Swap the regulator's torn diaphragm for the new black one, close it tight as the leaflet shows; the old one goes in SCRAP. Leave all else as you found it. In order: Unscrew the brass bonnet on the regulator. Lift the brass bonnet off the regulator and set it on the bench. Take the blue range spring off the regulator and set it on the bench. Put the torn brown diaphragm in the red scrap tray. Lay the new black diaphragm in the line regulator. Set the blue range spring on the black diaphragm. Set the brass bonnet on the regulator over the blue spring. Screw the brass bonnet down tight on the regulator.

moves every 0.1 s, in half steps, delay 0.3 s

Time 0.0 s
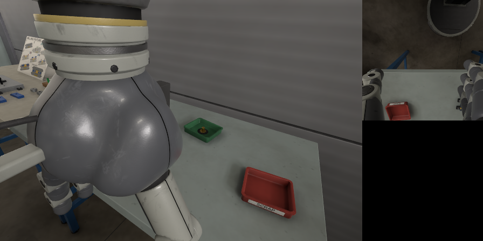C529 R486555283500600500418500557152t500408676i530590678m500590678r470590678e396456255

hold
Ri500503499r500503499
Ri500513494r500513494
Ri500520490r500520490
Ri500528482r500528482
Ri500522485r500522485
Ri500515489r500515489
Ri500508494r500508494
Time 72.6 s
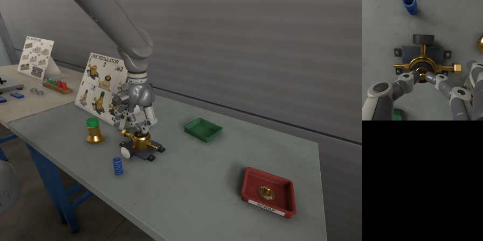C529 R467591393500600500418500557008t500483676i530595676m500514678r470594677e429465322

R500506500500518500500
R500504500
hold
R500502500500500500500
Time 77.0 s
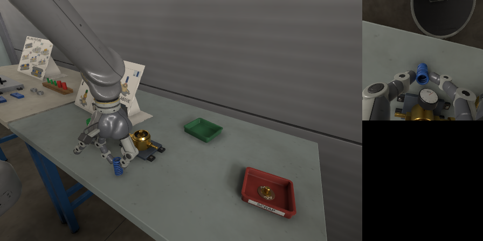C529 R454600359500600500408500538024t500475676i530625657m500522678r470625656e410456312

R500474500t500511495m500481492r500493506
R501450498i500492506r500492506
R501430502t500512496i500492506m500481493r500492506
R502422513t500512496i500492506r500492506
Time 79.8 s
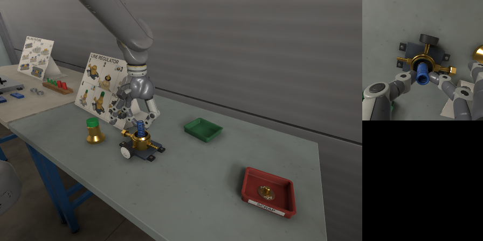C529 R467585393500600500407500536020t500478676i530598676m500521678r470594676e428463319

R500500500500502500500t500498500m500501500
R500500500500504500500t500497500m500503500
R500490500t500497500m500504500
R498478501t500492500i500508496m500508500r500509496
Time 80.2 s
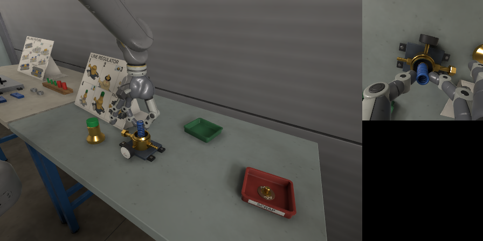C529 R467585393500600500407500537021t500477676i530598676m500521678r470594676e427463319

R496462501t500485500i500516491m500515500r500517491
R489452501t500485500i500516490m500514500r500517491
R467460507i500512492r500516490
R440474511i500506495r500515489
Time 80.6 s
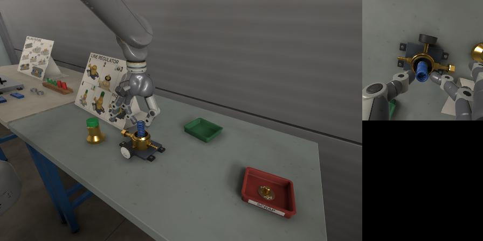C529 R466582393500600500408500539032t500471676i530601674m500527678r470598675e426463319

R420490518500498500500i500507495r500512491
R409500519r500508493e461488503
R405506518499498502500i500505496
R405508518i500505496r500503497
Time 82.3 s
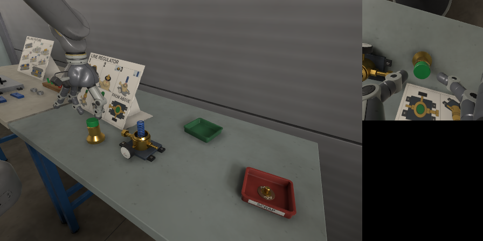C529 R417581403500600500407500536058t500458676i530621660m500539679r470622659e404456322

R501548502t500506499i500499500m500491498r500501499
R499554502t500500501i500502498m500503501r500505496
R500552500
R500538500r500504496
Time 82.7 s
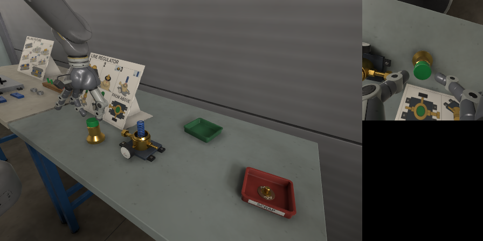C529 R418584403500600500407500536051t500461675i530623659m500535677r470621660e409457324

R500522500t500499500
R501510498
hold
hold
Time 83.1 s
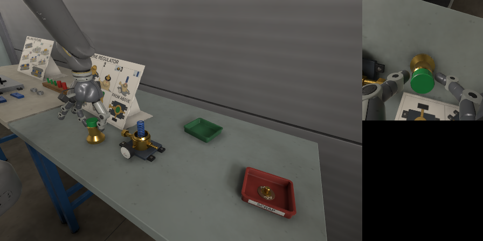C529 R418596404500600500407500536051t500462676i530624657m500536678r470624657e417461330

hold
R500500500500502500500t500505500m500495500
Re506502500
R499500502500504500500t500505500m500495500
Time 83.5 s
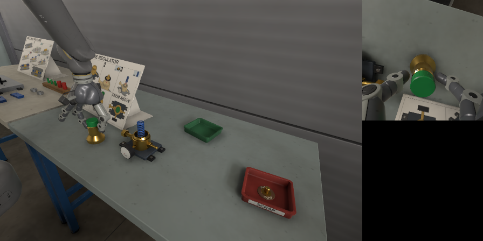C529 R418597404500600500407500536052t500461676i530625657m500536678r470625657e417461331

Rt500505500m500495500
R500500500500502500500t500505500m500495500
R500500500500504500500t500505500m500499500
Rt500506498i500499501m500491497r500499501
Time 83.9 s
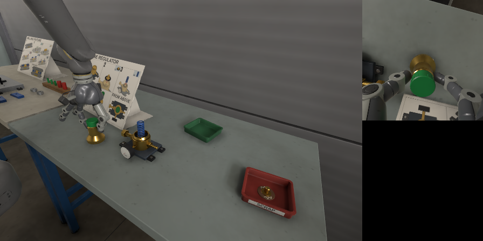C529 R418597404500600500408500539043t500466676i530625657m500532678r470625657e418461331

R500498500500502500500t500517494i500494505m500472489r500494505
R498488499500502500500t500528489i500493506m500456480r500493506
R498474499t500531487i500492506m500453476r500492506
R502454499t500531487i500492506m500453476r500492506
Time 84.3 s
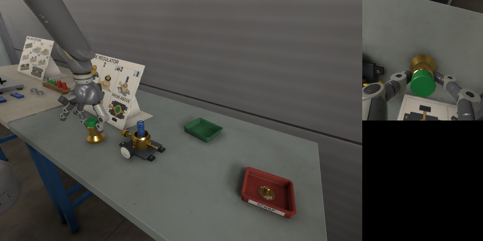C529 R418597404500600500408500540038t500468676i530624657m500530678r470624657e418461331

R507434498500498500500i500492506r500492506
R526428495500486500500i500492505r500492505
R549432490500472500500i500492505r500492505
R569442485499462502500i500492505r500492505
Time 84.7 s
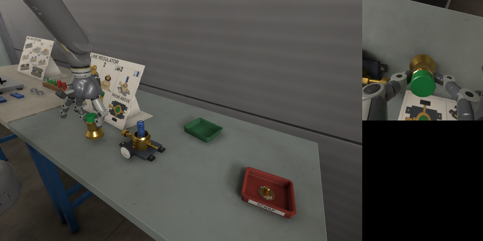C529 R418590403500600500409500541035t500470675i530615664m500528677r470615664e414459328

R582450483498454499500i500492505r500492505
R589454481498452499500i500492505r500492505
R589456481500452500500i500491504r500491504e525504480
R589458481500452500500
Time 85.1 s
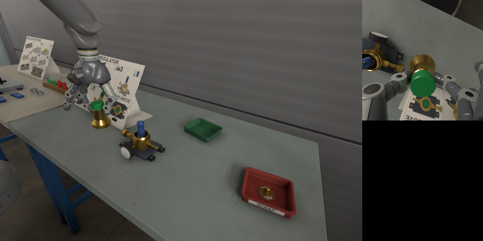C529 R430576401500600501402499519035t500470675i530606671m500528677r470606670e406456320

R588458478498452499500i500495502r500495502
R583462481499454498500
R578468484501456498500
R565484486500464500500
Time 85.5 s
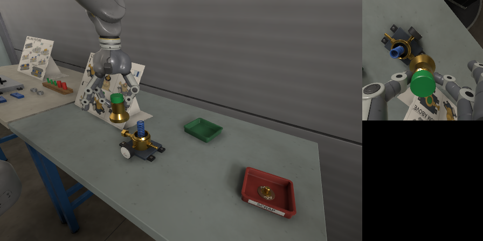C529 R449567397499600500402499481035t500470675i530596675m500528677r470596675e411456316

R547500489500474500500
R524514497
R506518500499496498500
R498512499
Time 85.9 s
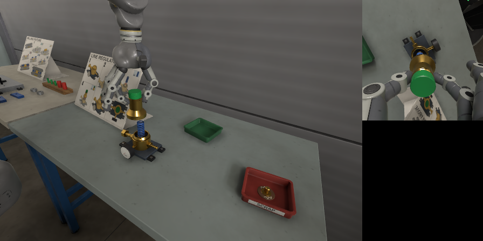C529 R465562393499600500412499453035t500470675i530595676m500528677r470595676e418459312

hold
hold
hold
R500510500
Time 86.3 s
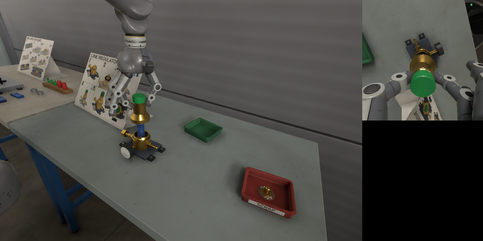C529 R467566393500600500414500449035t500470675i530595676m500528677r470595676e422460312

R502526501
R502548501
R499560502
R498554501
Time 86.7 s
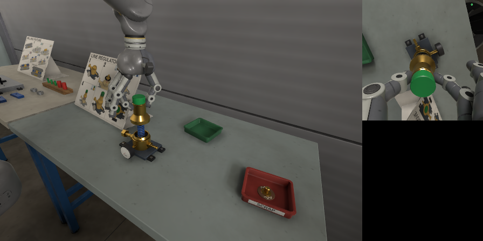C529 R467567393500600500414500449035t500470675i530595676m500528677r470595676e422460313

R498536499
R499520498
R498510499500504500500
R500504500500522500500
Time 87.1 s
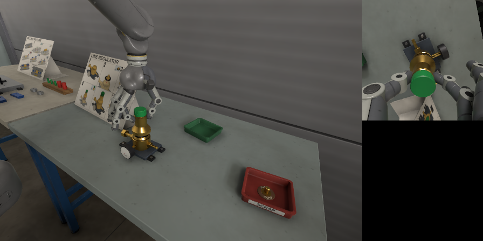C529 R467579393500600499414500449035t500470675i530595676m500528677r470595676e429463314

R501500498500546500500e493498502
R501500498501572498500
R501500498501592498500
R501498498500602500500
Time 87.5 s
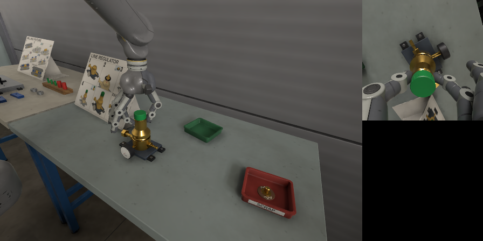C529 R467582393500600500408500460035t500470675i530595676m500528677r470595676e430464315

R501498498500604500500
R501500498500602500500
R501498498501602498500
R501498498501602498500
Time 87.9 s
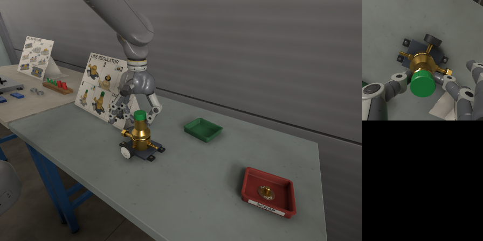C529 R467582393500600500402500519035t500470675i530595676m500528677r470595676e426463318

R501498498500602500500e489496509
R501498498500602500500
R501500498498602499500
R501498498498600499500
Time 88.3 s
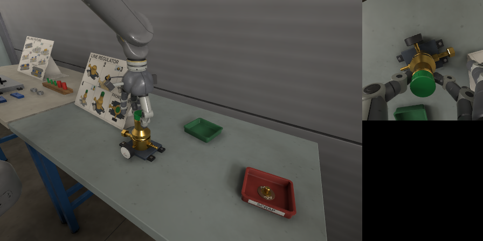C529 R467582393500600500452500588035t500470675i530595676m500528677r470595676e422461321

R501498498500600500500
R501498498500602500500
R500498500498602499500
R500498500498602499500
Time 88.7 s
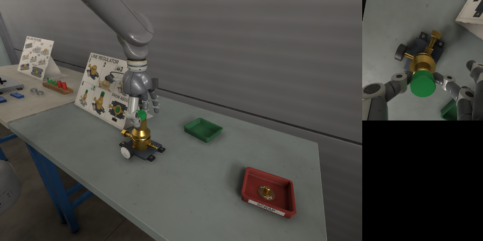C529 R467582393500600500528500596035t500470675i530595676m500528677r470595676e419460324

R501498498500602500500e494500507
R501498498500602500500
R501498498500602500500
R500498500500600500500
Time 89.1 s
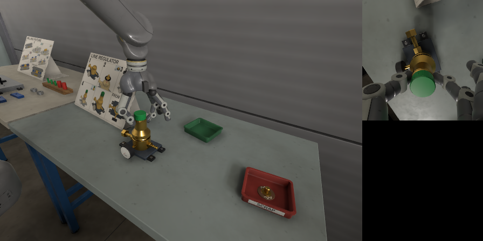C529 R467582393500600500588500548035t500470675i530595676m500528677r470595676e416460327

R502498499500602500500
R502498499500602500500
R502498499500602500500
R502498499500602500500
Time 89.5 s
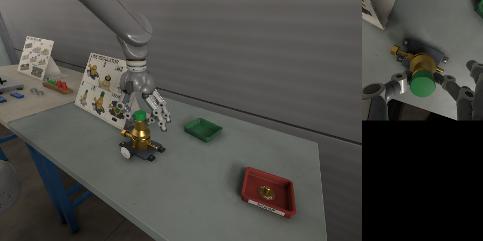C529 R467582393500600500596500472035t500470675i530595676m500528677r470595676e414459328

R502498499500600500500e499500504
R502498499500602500500
R502498499500602500500
R502498499500602500500
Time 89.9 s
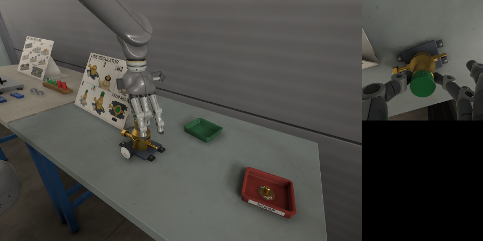C529 R467582393500600500557500418035t500470675i530595676m500528677r470595676e412459330

R502498499500602500500
R503498497500602500500
R501498496501594498500
R501498496501558498500
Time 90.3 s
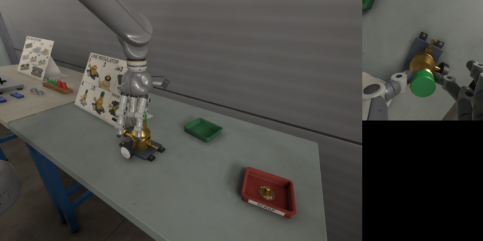C529 R467582393500600500473500404035t500470675i530595676m500528677r470595676e411459332

R501498496500520500500
hold
hold
R501498498500500500500
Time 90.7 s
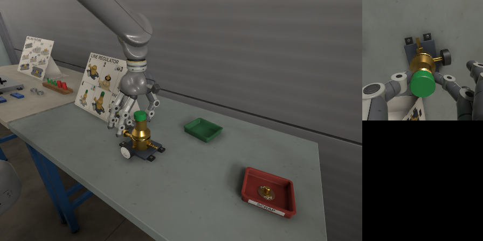C529 R467582393500600500427500432035t500470675i530595676m500528677r470595676e409459333

hold
hold
hold
R500498500500500500500
hold
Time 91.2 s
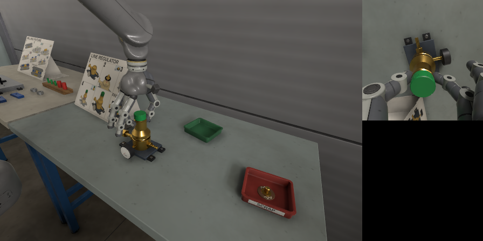C529 R467582393500600500425499434035t500470675i530595676m500528677r470595676e409459334

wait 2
R501500498500496500500t500522492m500466486
R501498496501494498500t500507498m500489497
Rt500499500m500501500
R501498496500490500500t500498500m500502500
R501498498500454500500t500497500m500503500
R501500498500416500500t500497500m500503500
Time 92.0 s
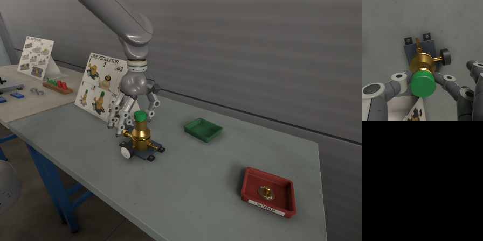C529 R467582393500600500426499433036t500470675i530595676m500529677r470595676e409459334

R500500500500402500500m500503500
R500500500500400500500t500498500m500502500
R500500500500400500500i500504498r500504498
R498500499499398502500i500515492m500501500r500515492
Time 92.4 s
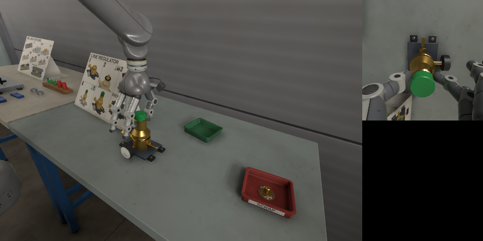C529 R467582393500600500453500412043t500466676i530595676m500532678r470595676e409459333

R500500500499398502500i500517491r500516491
R500500500502400501500t500499500i500516490r500516490e512500487
R500500500502400501500i500514490r500513491
R500498500500400500500i500512491r500510493
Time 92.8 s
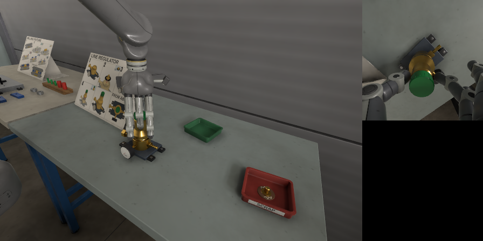C529 R467582393500600500529500404047t500464676i530599674m500534678r470599674e411459331

R499500502500400500500r500508495
R500500500500400500500i500506496r500506496
R501500498499400502500i500503497r500505496
R500500500499400502500i500502498
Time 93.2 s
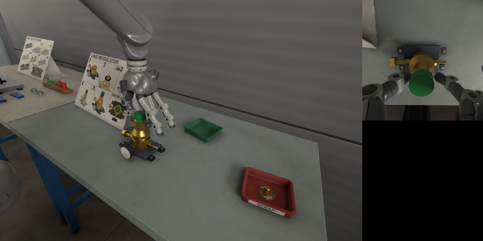C529 R467582393500600500587500451048t500463676i530618662m500534678r470617663e413459329

R500500500500400500500
R498498499500400500500r500502498e512502487
R499498498500400500500r500503497
R502500499500400500500
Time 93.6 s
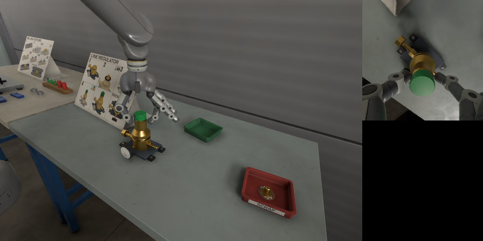C529 R467582393500600500596500526048t500463676i530623658m500534678r470623659e415459328

R500500500500400500500
R499500502500400500500
R500500500500400500500
R500500500500402500500e517504486
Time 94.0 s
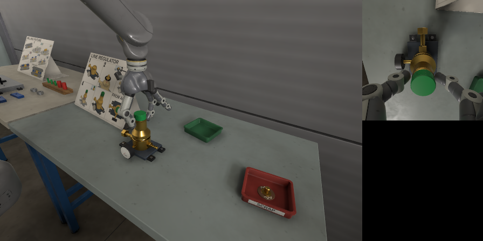C529 R467582393500600500559500581048t500463676i530624657m500534678r470622659e417460326

R500500500500402500500
R501500498500400500500
R500500500500400500500
R500500500500408500500
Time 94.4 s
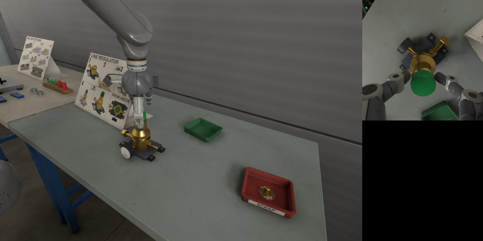C529 R467582393500600500476500597048t500463676i530624657m500534678r470622659e420460323

R500500500500444500500
R500500500498480499500
hold
hold
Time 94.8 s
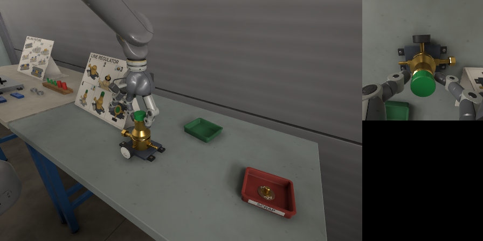C529 R467582393500600500416500555048t500463676i530624657m500534678r470622659e422461321

Rt500504500m500496500r500502498
R500500500500504500500m500495500
Rt500504500
R500500500500504500500t500504500m500501500r500503497
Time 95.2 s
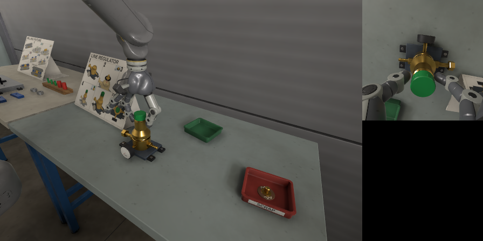C529 R467582393500600500412500547048t500463676i530624657m500534678r470622659e423461321

R500500500500504500500t500504500m500501500
R500500500500508500500t500510497i500498502m500482495r500502498
R500500500500524500500t500521493i500495505m500464487r500499501
R500500500500546500500t500531487i500493506m500452477r500495504
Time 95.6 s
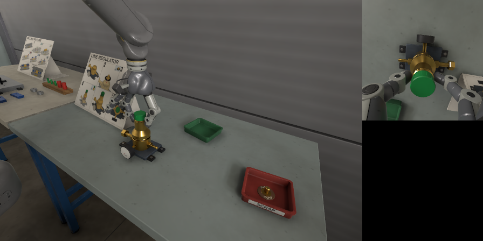C529 R467582393500600500413500549042t500467676i530624657m500532678r470621660e423461321

R500500500500572500500i500492506r500493506
R502498501500590500500t500531487i500492506m500453477r500492506
R502498501500598500500i500492506r500493505e490496505
R502498501501600498500i500492505r500495503
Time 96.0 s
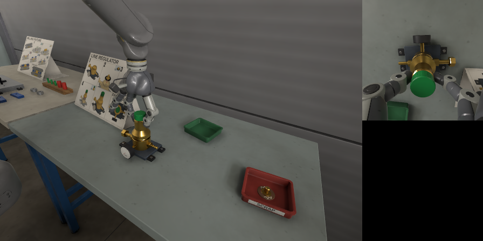C529 R467582393500600500424500565037t500469675i530621661m500530678r470619662e422461322

R502498499501600498500i500492505r500498501
R502498499500600500500i500492505
R502498499500600500500i500492505
R502498499498600499500i500492505
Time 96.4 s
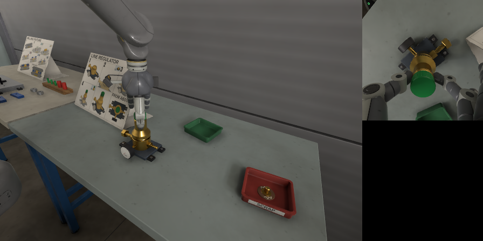C529 R466582393500600500487500599037t500469675i530611668m500530678r470607671e420460324

R502498499498598499500
R502498499500600500500
R502498499500600500500e495498503
R502498499500600500500
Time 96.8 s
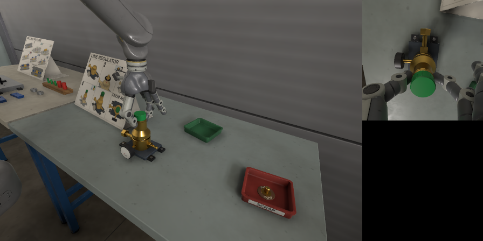C529 R466582393500600500559500581037t500469675i530601674m500530678r470603673e417460326

R503498497500600500500
R501498496498600499500
R501498496498600499500
R501498496500600500500
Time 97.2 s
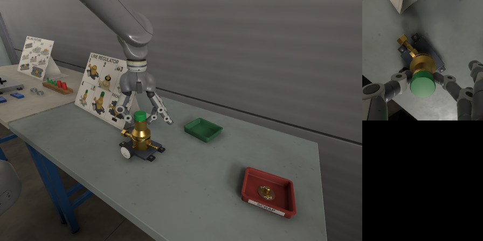C529 R466582393500600500599500517037t500469675i530598675m500529678r470603673e415459328

R501498496500600500500
R501498496500600500500
R501498496500600500500
R501498496500600500500e495500503
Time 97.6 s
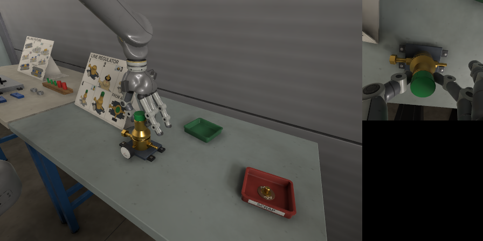C529 R467582393500600500583500444037t500469675i530598675m500529678r470603673e413459330

R501498498500600500500
R499498498500600500500
R499498498500600500500
R499498498500600500500
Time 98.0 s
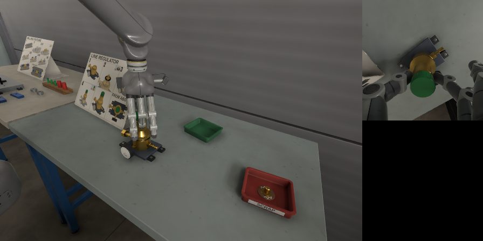C529 R467582393500600500521500402037t500469675i530598675m500529678r470603673e411459332

R499498498500596500500
R499498498500566500500
hold
R501498498500504500500
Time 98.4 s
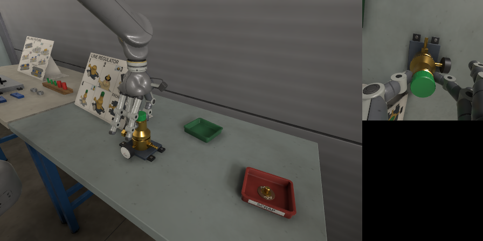C529 R467582393500600500447500415037t500469675i530598675m500529678r470603673e409459333

hold
Rt500527490m500459482
R498498499500498500500t500511497m500482495r500502499
R498498499500496500500t500499500m500500501r500501500
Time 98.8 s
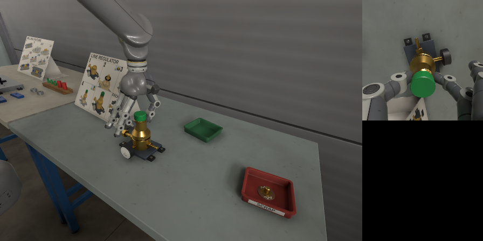C529 R467582393500600500424500435037t500469675i530598675m500529678r470603673e408459334

R498500499500496500500t500498500m500502500
R500500500500494500500t500497500m500503500
R500502500500462500500m500503499r500499500
R500502500500424500500t500498500i500503498m500503500r500502499e510500488
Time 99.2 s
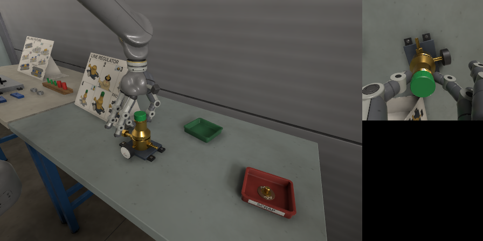C529 R467582393500600500425500434039t500468675i530598675m500530678r470603673e408459334

R498500499500404500500i500506497r500504498
R501498498500400500500t500498500i500515491r500513491
R500500500500400500500i500515490r500513490
R499500502500400500500i500512492
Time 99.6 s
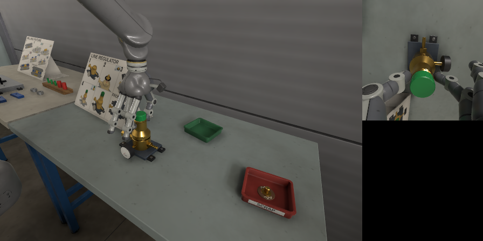C529 R467582393500600500456500410046t500465675i530599675m500534678r470604673e409459333

R500500500500400500500i500511492r500508494
R500500500499400502500i500509493r500505496
R500500500499400502500i500506494r500512490
R500500500502400501500i500504496r500510491e512500487
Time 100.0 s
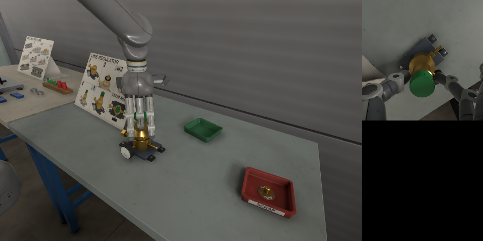C529 R467582393501600500531500405048t500464675i530616665m500534678r470612667e411459332

R500500500502400501500i500504496
R501498498500400500500r500508493
R500500500500400500500i500505496r500503497
R500500500500400500500i500505496r500503497
